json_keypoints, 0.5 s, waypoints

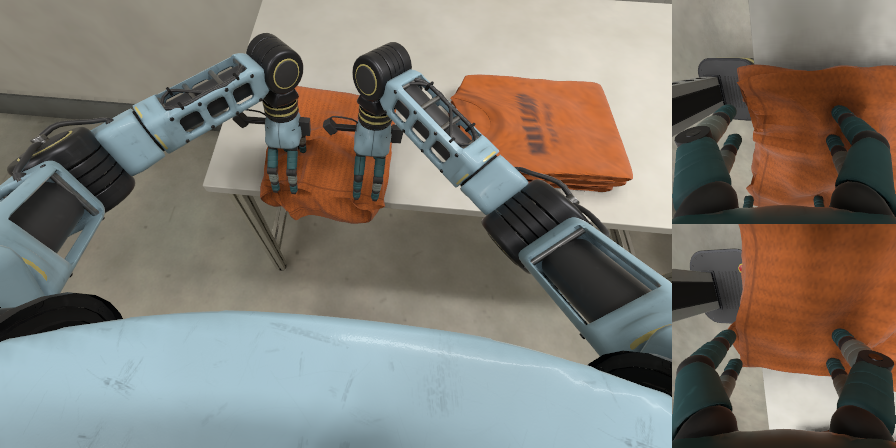R 480 -23 839, -17 0 -99, 99 0 -17, 100, tips 19 -58 131, 19 58 131, -19 58 131, -19 -57 131. L 479 142 840, -17 0 -99, 99 0 -17, 100, tips 19 58 131, 19 -58 131, -19 -58 131, -19 58 131. Base. Head 6 66. Camera 114 7 1389, 40 4 -91, 10 -99 0
{"right": {"points": [500.1, -22.5, 957.1, 420.5, -22.7, 849.1, 538.6, -22.8, 828.6], "thumb": [18.6, -57.9, 131.1], "index": [18.6, 58.2, 131.1], "middle": [-18.6, 57.9, 131.1], "ring": [-18.6, -57.4, 131.2]}, "left": {"points": [499.3, 141.7, 958.6, 538.4, 142.0, 830.4, 420.5, 142.4, 850.2], "thumb": [18.5, 57.8, 131.5], "index": [18.6, -57.9, 131.3], "middle": [-18.6, -57.8, 131.4], "ring": [-18.6, 58.3, 131.4]}, "base": [0.0, 0.0, 0.000], "head": [0.101, 1.151]}

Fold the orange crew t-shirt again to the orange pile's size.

{"right": {"points": [485.5, -24.5, 956.5, 405.6, -24.8, 848.6, 524.4, -25.0, 828.0], "thumb": [18.6, -58.1, 131.0], "middle": [-18.6, 58.3, 131.0], "ring": [-18.6, -57.8, 131.1]}, "left": {"points": [470.3, 141.9, 958.7, 509.6, 142.3, 830.4, 391.4, 142.6, 850.2], "thumb": [18.5, 57.4, 132.3], "index": [18.6, -58.8, 131.1], "middle": [-18.6, -58.7, 131.2], "ring": [-18.6, 58.3, 130.4]}, "base": [0.1, 0.0, 0.000], "head": [0.101, 1.150]}
